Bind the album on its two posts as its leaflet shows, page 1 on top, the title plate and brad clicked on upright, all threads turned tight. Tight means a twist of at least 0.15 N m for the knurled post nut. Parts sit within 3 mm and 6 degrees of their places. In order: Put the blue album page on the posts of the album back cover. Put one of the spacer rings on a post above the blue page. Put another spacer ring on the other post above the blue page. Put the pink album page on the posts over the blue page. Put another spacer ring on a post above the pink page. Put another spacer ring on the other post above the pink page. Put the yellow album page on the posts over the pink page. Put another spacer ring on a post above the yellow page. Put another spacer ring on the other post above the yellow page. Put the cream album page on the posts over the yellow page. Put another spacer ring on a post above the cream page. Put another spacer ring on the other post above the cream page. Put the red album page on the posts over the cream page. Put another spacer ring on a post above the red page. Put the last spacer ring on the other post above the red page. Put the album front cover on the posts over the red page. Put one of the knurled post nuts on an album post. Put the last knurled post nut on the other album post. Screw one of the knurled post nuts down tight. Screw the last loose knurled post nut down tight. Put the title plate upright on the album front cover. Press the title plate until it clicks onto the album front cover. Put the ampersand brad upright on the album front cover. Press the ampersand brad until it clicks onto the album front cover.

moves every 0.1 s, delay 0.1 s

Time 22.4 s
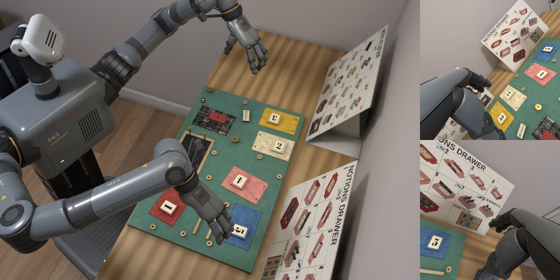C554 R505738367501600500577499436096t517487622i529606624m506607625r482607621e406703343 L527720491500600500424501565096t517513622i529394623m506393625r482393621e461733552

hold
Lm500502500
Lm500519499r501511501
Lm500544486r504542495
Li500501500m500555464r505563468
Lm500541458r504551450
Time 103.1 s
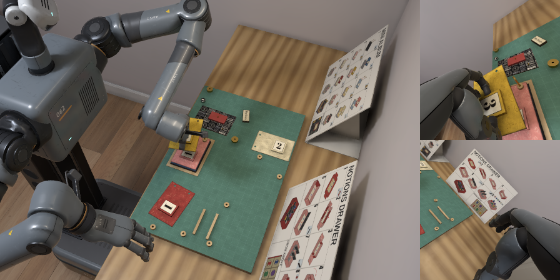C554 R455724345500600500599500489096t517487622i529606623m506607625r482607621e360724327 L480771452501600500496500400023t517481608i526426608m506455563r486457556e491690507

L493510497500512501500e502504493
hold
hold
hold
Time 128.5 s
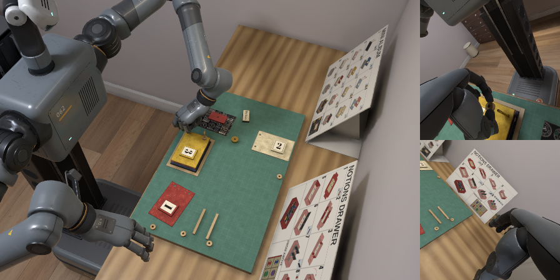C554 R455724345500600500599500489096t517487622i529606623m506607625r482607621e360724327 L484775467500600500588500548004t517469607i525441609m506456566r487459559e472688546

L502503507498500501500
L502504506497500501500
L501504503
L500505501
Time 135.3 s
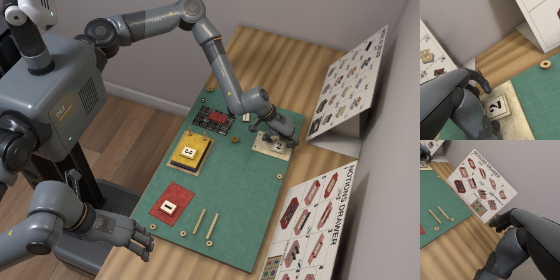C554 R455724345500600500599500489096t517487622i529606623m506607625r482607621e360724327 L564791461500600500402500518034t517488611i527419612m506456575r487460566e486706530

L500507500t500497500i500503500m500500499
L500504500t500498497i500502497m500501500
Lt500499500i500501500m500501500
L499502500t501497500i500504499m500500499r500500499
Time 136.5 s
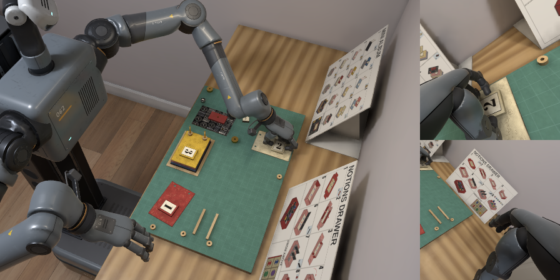C554 R455724345500600500599500489096t517487622i529606623m506607625r482607621e360724327 L564794460500600500402500519023t517481608i526426608m506457569r487460560e486708529

hold
Lm500500497r500499499
L500495500500501500500
L499484500500502500500
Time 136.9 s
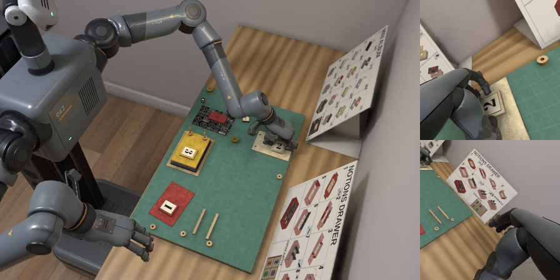C554 R455724345500600500599500489096t517487622i529606623m506607625r482607621e360724327 L564795460500600500402500519023t517481608i526426608m506456565r487460558e486708529

L493474499500507500500m500499499r500499499
L483468497500516500500e490475517
L471470494500524500500e487475520
L460479493500527501500e484479522
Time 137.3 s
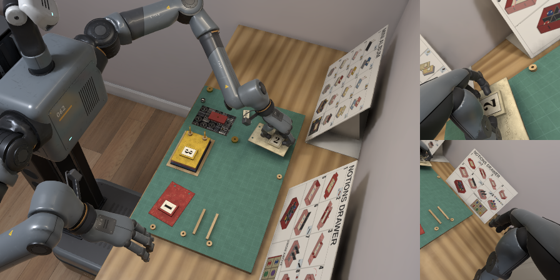C554 R455724344500600500599500489096t517487622i529606623m506607625r482607621e360724327 L559783459501600500407500536023t516481608i526426608m506456563r487458557e484702533

L453487491499528501500e484483520
L451492491500529501500
L451492491500529501500
L451493491500529501500
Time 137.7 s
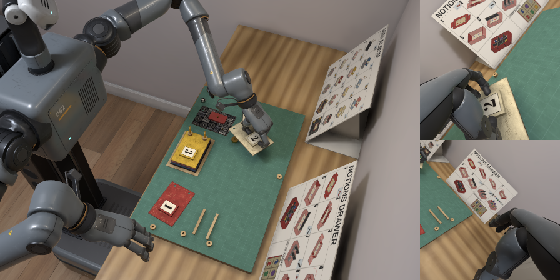C554 R455724345500600500599500489096t517487622i529606623m506607625r482607621e360724327 L541778456501600500426500568023t516481608i526426608m506456563r487458557e477694542

L451492490500529501500
L451492490500528501500
L451493490500528501500
L451493490500529501500
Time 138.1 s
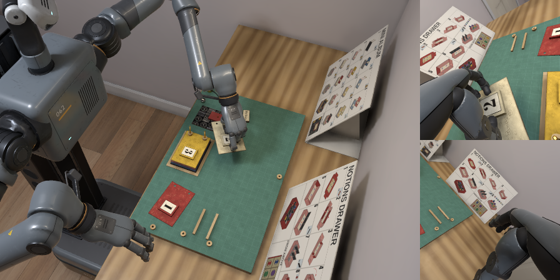C554 R455724345500600500599500489096t517487622i529606623m506607625r482607621e360724327 L516774452501600500466500594023t516481608i526426608m506456563r487458557e471688547

L452492490500528501500
L454492490500527501500
L463498493500522501500t502493498i499508498r500499499e502496496
L475507495500515501500
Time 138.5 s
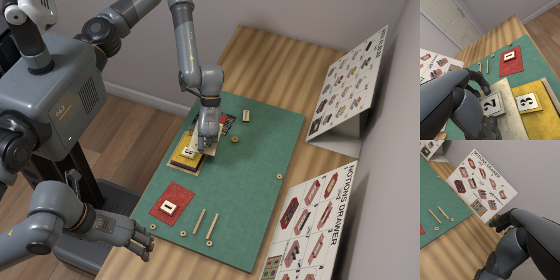C554 R455724345500600500599500489096t517487622i529606623m506607625r482607621e360724327 L496771448501600500507500600023t516481608i526426608m506456563r487458557e469686548

L487509497500509501500
L495505499
hold
hold
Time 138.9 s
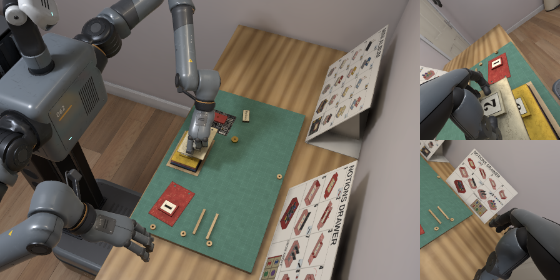C554 R455724344500600500599500489096t517487622i529606623m506607625r482607621e360724327 L491773447500600500518500598023t517481608i526427609m506456563r486457556e471686546

L495501501
L490502502
L487503503
L487503503
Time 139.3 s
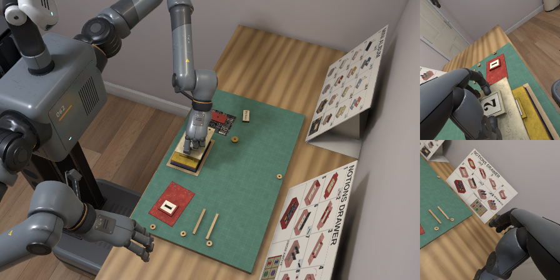C554 R455724344500600500599500489096t517487622i529606623m506607625r482607621e360724327 L488774448500600500518500598023t517481608i526427609m506456563r486457556e470686547

L490504502
L495505501
L498506501
L499506500
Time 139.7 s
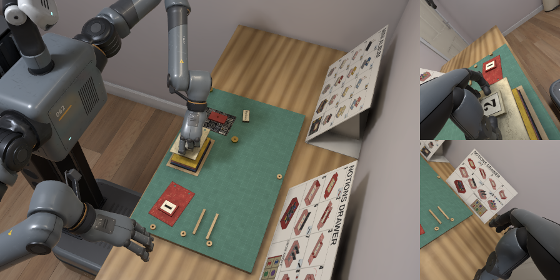C554 R455724345500600500599500489096t517487622i529606623m506607625r482607621e360724327 L485776449500600500518500598023t517481608i526427609m506456563r486457556e469687548

L500504500
hold
hold
hold
L500505500500500499500
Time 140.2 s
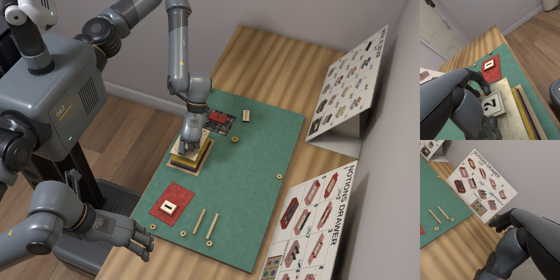C554 R455724345500600500599500489096t517487622i529606623m506607625r482607621e360724327 L485778449500600500518500598023t517481608i526427609m506456563r486457556e470687548

L500512500
L500515500
L500516501
L500513501
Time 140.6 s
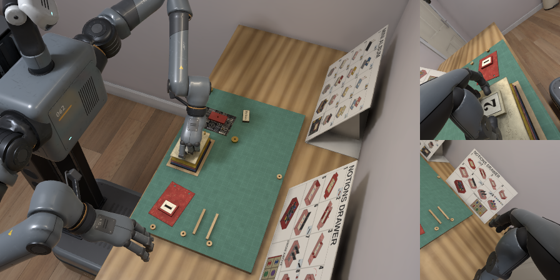C554 R455724345500600500599500489096t517487622i529606623m506607625r482607621e360724327 L485783448501600500518500598023t517481608i526427609m506456563r486457556e471689547

L499509500499501500500
L500504500t502493499
L500501500
hold
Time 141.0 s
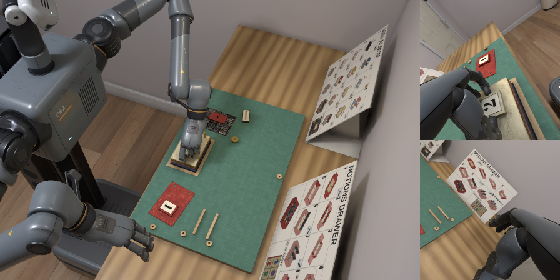C554 R455724345500600500599500489096t517487622i529606623m506607625r482607621e360724327 L485786448501600499519501598023t517481608i526426609m506456563r486457556e473691546

hold
Lt501496499i500504499
Lt500500499i500501500
Lt500501500i500499500
Lt500502500i500498500
Lt500502500i500498500
hold
L500499500t500503501i500497501
L500498500m500501504r500501503
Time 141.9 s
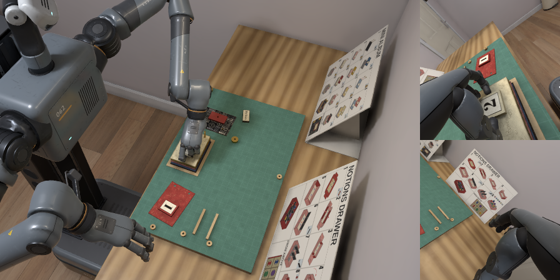C554 R455724345500600500599500489096t517487622i529606623m506607625r482607621e360724327 L485786448501600499519501598027t517484608i527424609m506456563r486457556e473691546

L500498500m500500506r500501505
Lt500501501m500500506r500501505
L500493499t500494499i499506499m500500508r500502508
L500482498t500489499i499511499e495490503
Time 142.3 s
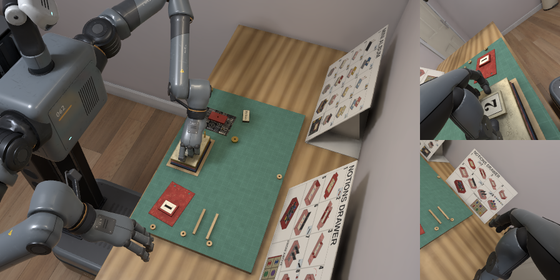C554 R455724345500600500599500489096t517487622i529606623m506607625r482607621e360724327 L485785448501600499519501598031t517486609i527421610m506456569r487458560e472691546

L500478487t500489499i499511499e502490494
L499485469t500496500i499505500
L499494454t500501500i500503500
L500502447t500501500
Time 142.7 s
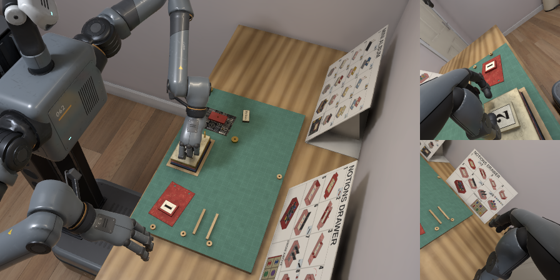C554 R455723345500600500599500489096t517487622i529606623m506607625r482607621e360724327 L484778442501600499519501598015t517476608i526432609m506456575r487460567e474688543

L500506447500500500500t500499500
L499507447t500500499e525511452
L498508447t501498499i500503499m500500499r500500499
L499507446t500498500i500499500m500500501r500499500
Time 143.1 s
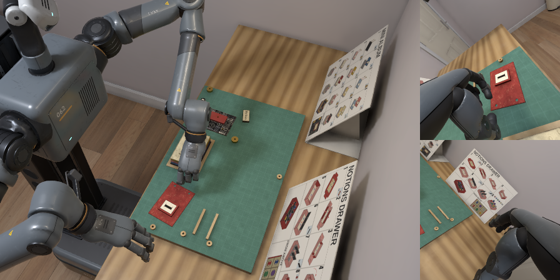C554 R455724344500600500599500489096t517487622i529606623m506607625r482607621e360724327 L484780419500600500519500598014t517476608i526434609m506456575r487460567e487692523

L500507446t500498500i500501500m500500501
L500508447500500500500i500499500r500500501
L499507449e503511451
L499506450i500499500e499510452
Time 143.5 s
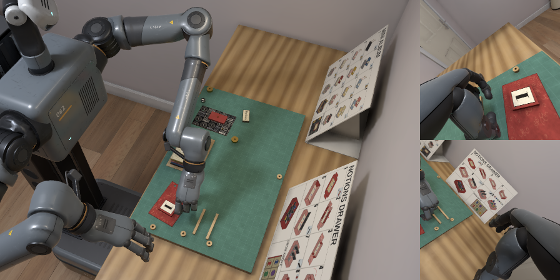C554 R455724344500600500599500489096t517487622i529606623m506607625r482607621e360724327 L484783395500600501519499598012t517474607i526435609m506456575r487459567e493699501

L500509459e497513462
L500514474e497514475
L501514487e498509485
Le500505493
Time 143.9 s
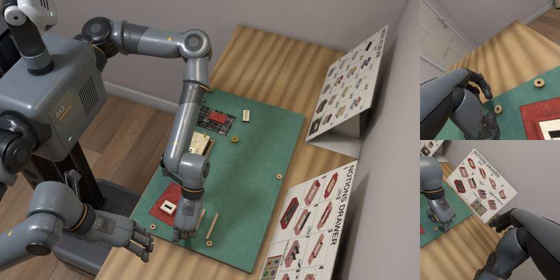C554 R455724344500600500599500489096t517487622i529606623m506607625r482607621e360724327 L483787378500600501519499598012t517474607i526434609m506456575r487460567e492704484

hold
hold
L500500500
L500503500
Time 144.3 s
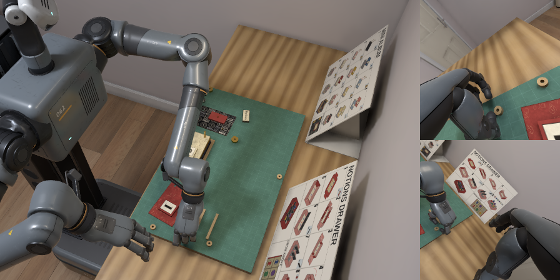C554 R455724345500600500599500489096t517487622i529606623m506607625r482607621e360724327 L483789377500600500519500598012t517474607i526434609m506456575r487460567e492705482

L499506502500501500500
L498509503
L499511503
L499510502
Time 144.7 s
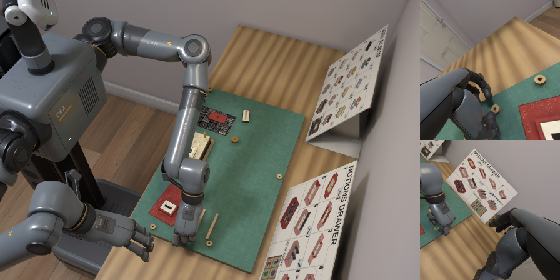C554 R455724344500600500599500489096t517487622i529606623m506607625r482607621e360724327 L483792377500600500520500598012t517474607i526434609m506456575r487460567e492706483

L500508500
L500506500
hold
hold
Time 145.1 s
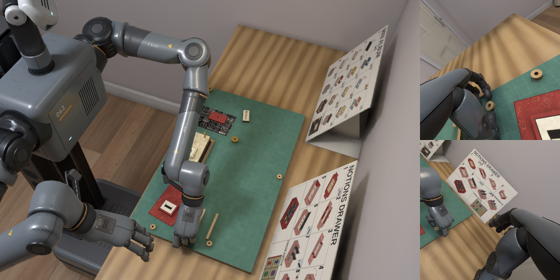C554 R455724344500600500599500489096t517487622i529606623m506607625r482607621e360724327 L483795378500600500520500598012t517474607i526434608m506456575r487460567e492709482

Lt500498500i500502500
Lt500495500i500504500
hold
Li500504500
Li500504500
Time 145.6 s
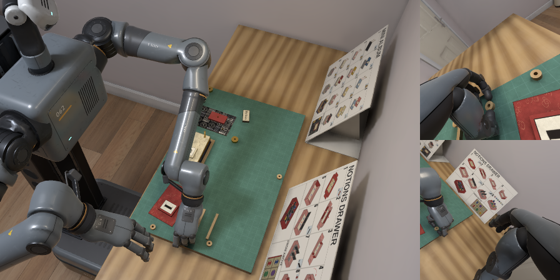C554 R455724345500600500599500489096t517487622i529606623m506607625r482607621e360724327 L483795378500600500520500598007t517470607i525437608m506456575r487460567e492709482

Li500504501
Lt500498501i500504501
Lt500501500i500501500m500500499
Lt501499499i500502498m500500498r500500498
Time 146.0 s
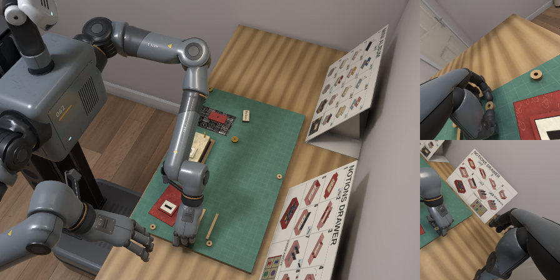C554 R455724344500600500599500489096t517487622i529606623m506607625r482607621e360724327 L483795377500600500520500598004t517469608i525440609m506456575r487460567e492709482

Lt501497498i500503497m500500497r500500497
Lm500500497r500500497
Lt501496499i500504499m500500497r500500497
Lt500496499m500500497r500500497
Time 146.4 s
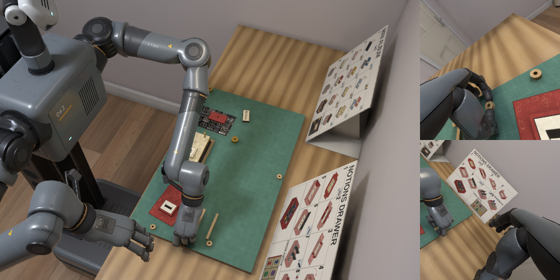C554 R455724345500600500599500489096t517487622i529606623m506607625r482607621e360724327 L483795378500600500520500598004t517469606i525441608m506456572r487460564e492709482

Lm500500497r500500497
Lm500500497r500500497
L500499500
L500490501m500500497r500499497
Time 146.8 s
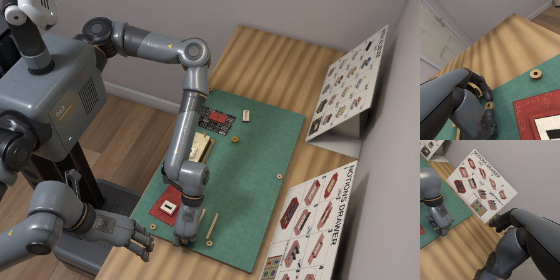C554 R455724345500600500599500489096t517487622i529606623m506607625r482607621e360724327 L483795378500600500520500598003t517468607i525441608m506456568r487460560e492709482

L501480504
L504476516i500504498m500500497r500499498
L506477530e504480531
L508483541e502479537
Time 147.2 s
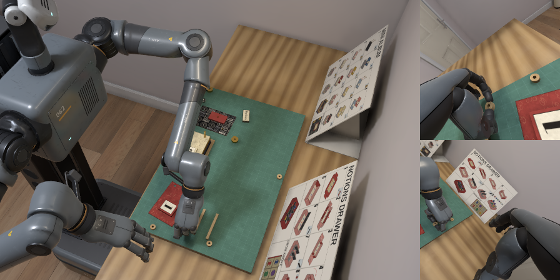C554 R455724344500600500599500489096t517487622i529606623m506607625r482607621e360724327 L484787383500600500520500598003t517468607i525441608m506456565r487459558e493704487

L509489546m500499499r500499499
L509492547
L510491547
L509492548
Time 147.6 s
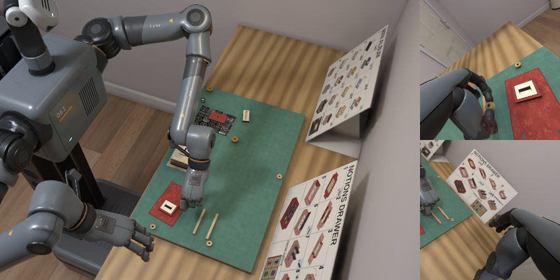C554 R455724345500600500599500489096t517487622i529606623m506607625r482607621e360724327 L488782402501600499520500598003t517468607i525441608m506455564r486458557e492697505

L509492549e488488541
L509492549e484486542
L509493549e481489541
L509493548
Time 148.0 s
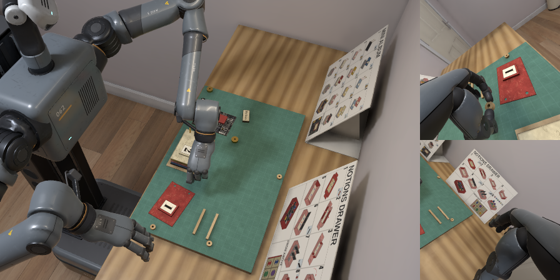C554 R455724345500600500599500489096t517487622i529606623m506607625r482607621e360724327 L492778421501600499520501598004t517468607i525441608m506455564r486458557e487691525

L510492548
L510492548
L510491548
L509492546
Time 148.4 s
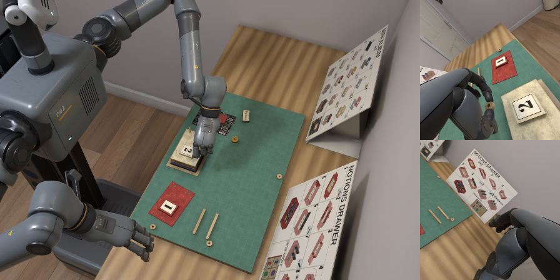C554 R455724345500600500599500489096t517487622i529606623m506607625r482607621e360724327 L496774445501600499520501598004t517468607i525441608m506455564r486458557e476689542

L508495541
L506502530
L504509518
L503507508
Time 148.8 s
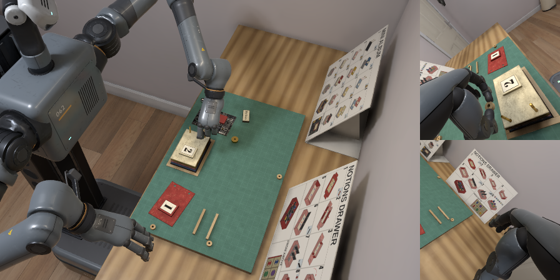C554 R455724345500600500599500489096t517487622i529606623m506607625r482607621e360724327 L499774460501600499520501598004t517468607i525441608m506455564r486458556e465688552

L502503503501499500500
L500500500
hold
hold
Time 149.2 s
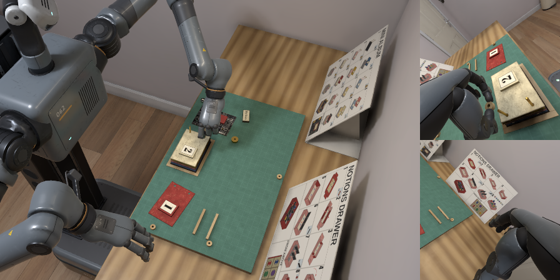C554 R455724345500600500599500489096t517487622i529606623m506607625r482607621e360724327 L499775461500600500519500598004t517468607i525441608m506455564r486458556e465688553

L499502503
L497504506
L497504506
L498504504
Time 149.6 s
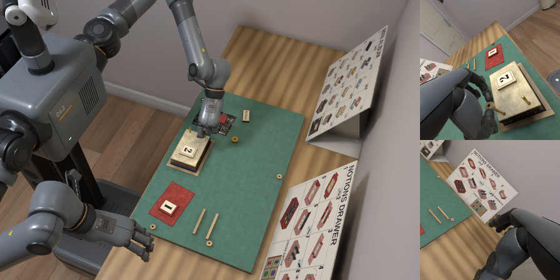C554 R455724344500600500599500489096t517487622i529606623m506607625r482607621e360724327 L499776463500600500519500598004t517468607i525441608m506455564r486458556e464688553

L498506501
L499506500t502496499i500505498
L500504500
hold
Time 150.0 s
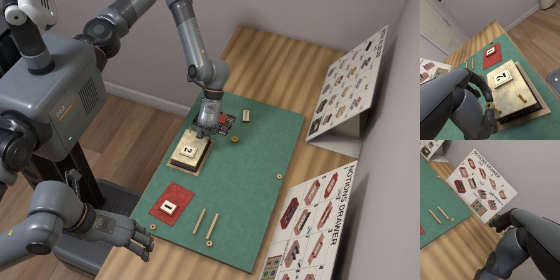C554 R455724345500600500599500489096t517487622i529606623m506607625r482607621e360724327 L498778463500600500519500598003t517468607i525442608m506455564r486458556e464689553

hold
hold
L500505500
L500511500e505500496
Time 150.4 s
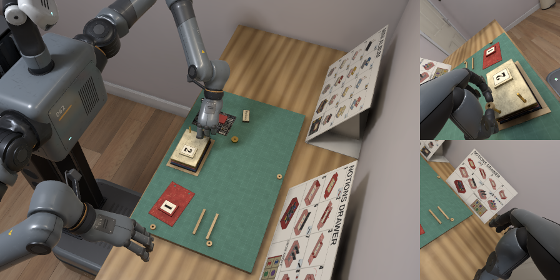C554 R455724345500600500599500489096t517487622i529606623m506607625r482607621e360724327 L498779463501600500519500598004t517469607i525442609m506455564r486458556e464689553

L500515500
L500515500
L499512501
L500508501
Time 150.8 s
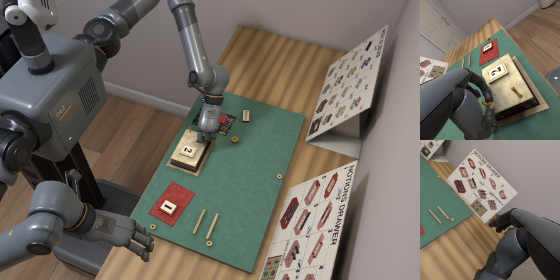C554 R455724345500600500599500489096t517487622i529606623m506607625r482607621e360724327 L498785463500600500519500598004t517469607i525442609m506455564r486458556e466690552

L500504500
hold
hold
hold
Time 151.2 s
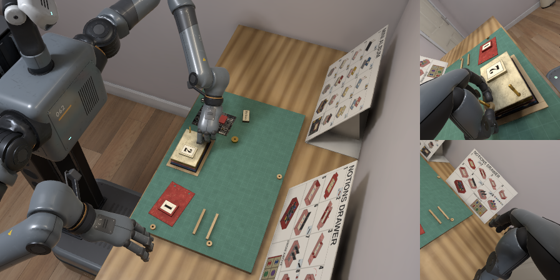C554 R455724345500600500599500489096t517487622i529606623m506607625r482607621e360724327 L498786463500600500519500598004t517469607i525442608m506455564r486458556e467691551

Lt501497500i500503499
Lt500499500i500501500
Lt500501500i500499500
Lt500501500
Lt500502500i500498500
